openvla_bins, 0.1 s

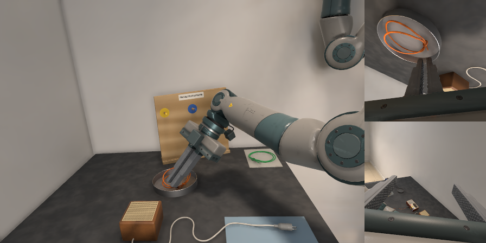R 268 -438 545, -74 41 -53, -65 -26 71, 128. L -25 168 677, -57 81 14, 58 51 -63, 8. Camera 392, -10 -95 -28

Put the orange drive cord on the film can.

128 128 128 128 128 128 255 133 117 126 128 128 128 18
